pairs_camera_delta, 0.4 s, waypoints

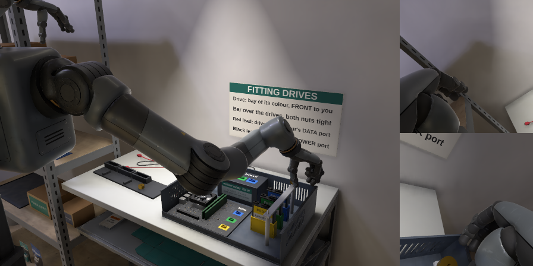R 333 154 1041, 8 93 35, 97 -15 19, 35, tips 15 17 123, 25 68 124, 6 70 124, -13 41 60. L -498 -343 1132, 11 82 56, -47 54 -70, 96, tips 17 13 122, 29 -106 123, 6 -107 125, -18 -107 121. Base. Camera 636, -3 -94 -34

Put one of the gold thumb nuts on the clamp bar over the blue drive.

R: position x=-10 y=-8 z=+22 rotation rx=+0.1 ry=+0.1 rz=-0.1 grip=+16 thumb thumb_x=+4 thumb_y=-8 thumb_z=+0 index index_x=+1 index_y=+9 index_z=+1 middle middle_x=+0 middle_y=+7 middle_z=+0 ring ring_x=+0 ring_y=-1 ring_z=+6 | L: position x=-1 y=+0 z=+1 | base forward=+0 left=+0 turn_left=-0.1
